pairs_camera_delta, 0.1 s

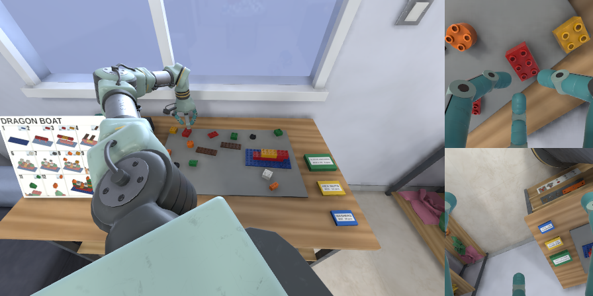R 425 165 157, 0 69 72, -51 -62 60, 142, tips 0 -82 147, 71 41 147, -71 41 147. L -165 -115 861, 0 69 72, -96 -21 20, 30, tips 0 32 140, 16 -9 146, -16 -9 146. Base. Head 59 46. Camera 611, 0 -69 -72

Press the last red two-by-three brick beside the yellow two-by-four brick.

R: position x=+0 y=+0 z=+0 rotation rx=+0.0 ry=+0.1 rz=-0.1 index index_x=+0 index_y=+0 index_z=+0 | L: position x=+3 y=+16 z=+16 rotation rx=+0.0 ry=+0.4 rz=+0.4 grip=+6 thumb thumb_x=+0 thumb_y=+9 thumb_z=+7 index index_x=+0 index_y=+0 index_z=+0 middle middle_x=+0 middle_y=+0 middle_z=+0 | base forward=+0 left=+0 turn_left=+0.0
